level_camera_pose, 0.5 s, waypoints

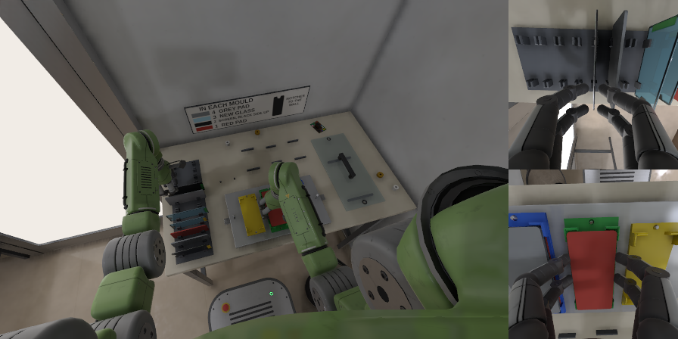R 82 793 317, -1 100 0, -97 -1 -25, 63, tips 18 -40 146, 18 39 147, -18 39 147, -18 -40 146. L -315 745 389, 0 100 0, 25 0 -97, 13, tips 18 14 146, 18 -14 147, -18 -14 146, -18 14 147. Base. Head -15 58. Camera 823, 0 85 53, 100 0 0
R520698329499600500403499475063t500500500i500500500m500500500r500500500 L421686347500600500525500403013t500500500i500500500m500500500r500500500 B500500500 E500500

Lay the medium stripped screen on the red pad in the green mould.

R520699329499600500403499475066t500499500i500502500m500501500r500499500 L421690347500600500525500403000t500486494i500521491m500521491r500478490
